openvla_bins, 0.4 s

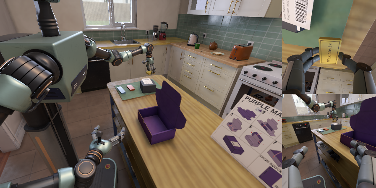R -149 175 660, 16 -39 91, 99 11 -13, 112, tips 0 -65 145, 12 64 147, -12 64 147. L 96 -220 1322, 13 80 58, -51 -45 74, 45, tips 0 32 145, 12 -31 147, -12 -31 146. Base. Camera 1473, 3 -85 -52

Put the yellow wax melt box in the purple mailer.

128 128 128 128 128 128 228 128 128 128 128 128 128 128 128 128 128 127 127 128 128 128 62 128 128 128 128 128 128 128 128 128 128 128 128
